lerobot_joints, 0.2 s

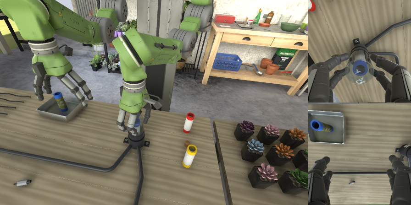R joints 2 -7 66 59 106 164 13, 511 -213 175, 0 0 -100, -2 100 0, 126, tips 19 -74 146, 18 73 147, -18 73 147, -18 -74 146. L joints -22 3 52 53 128 137 -49, 515 22 104, 0 0 -100, 94 -33 0, 45, tips 18 31 146, 18 -31 146, -18 -31 147, -18 31 147. Torso joints 751. Base. Camera 842 121 477, -77 -10 -63, -17 98 5
{"right_j1.pos": 2.0, "right_j2.pos": -7.1, "right_j3.pos": 66.5, "right_j4.pos": 58.7, "right_j5.pos": 105.8, "right_j6.pos": 163.8, "right_j7.pos": 12.9, "right_grip.pos": 100, "right_thumb_x.pos": 18.5, "right_thumb_y.pos": -73.6, "right_thumb_z.pos": 146.3, "right_index_x.pos": 18.4, "right_index_y.pos": 73.4, "right_index_z.pos": 146.6, "right_middle_x.pos": -18.4, "right_middle_y.pos": 73.4, "right_middle_z.pos": 146.7, "right_ring_x.pos": -18.4, "right_ring_y.pos": -74.2, "right_ring_z.pos": 146.5, "left_j1.pos": -22.0, "left_j2.pos": 2.6, "left_j3.pos": 51.6, "left_j4.pos": 53.0, "left_j5.pos": 128.4, "left_j6.pos": 136.8, "left_j7.pos": -49.0, "left_grip.pos": 36, "left_thumb_x.pos": 18.4, "left_thumb_y.pos": 30.6, "left_thumb_z.pos": 146.1, "left_index_x.pos": 18.4, "left_index_y.pos": -30.6, "left_index_z.pos": 146.3, "left_middle_x.pos": -18.4, "left_middle_y.pos": -30.8, "left_middle_z.pos": 146.5, "left_ring_x.pos": -18.4, "left_ring_y.pos": 30.5, "left_ring_z.pos": 146.5, "t1.pos": 750.9, "forward.pos": 0.0, "left.pos": 0.0, "turn_left.pos": 0.0}

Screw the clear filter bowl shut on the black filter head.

{"right_j1.pos": 2.0, "right_j2.pos": -7.1, "right_j3.pos": 66.5, "right_j4.pos": 58.7, "right_j5.pos": 105.8, "right_j6.pos": 163.8, "right_j7.pos": 12.9, "right_grip.pos": 100, "right_thumb_x.pos": 18.5, "right_thumb_y.pos": -73.6, "right_thumb_z.pos": 146.3, "right_index_x.pos": 18.4, "right_index_y.pos": 73.8, "right_index_z.pos": 146.5, "right_middle_x.pos": -18.4, "right_middle_y.pos": 73.7, "right_middle_z.pos": 146.5, "right_ring_x.pos": -18.4, "right_ring_y.pos": -73.8, "right_ring_z.pos": 146.2, "left_j1.pos": -21.9, "left_j2.pos": 4.5, "left_j3.pos": 46.7, "left_j4.pos": 57.6, "left_j5.pos": 126.4, "left_j6.pos": 139.7, "left_j7.pos": -21.6, "left_grip.pos": 36, "left_thumb_x.pos": 18.3, "left_thumb_y.pos": 30.0, "left_thumb_z.pos": 146.1, "left_index_x.pos": 18.4, "left_index_y.pos": -30.9, "left_index_z.pos": 146.3, "left_middle_x.pos": -18.4, "left_middle_y.pos": -31.0, "left_middle_z.pos": 146.5, "left_ring_x.pos": -18.4, "left_ring_y.pos": 30.1, "left_ring_z.pos": 146.5, "t1.pos": 750.9, "forward.pos": 0.0, "left.pos": 0.1, "turn_left.pos": 0.0}
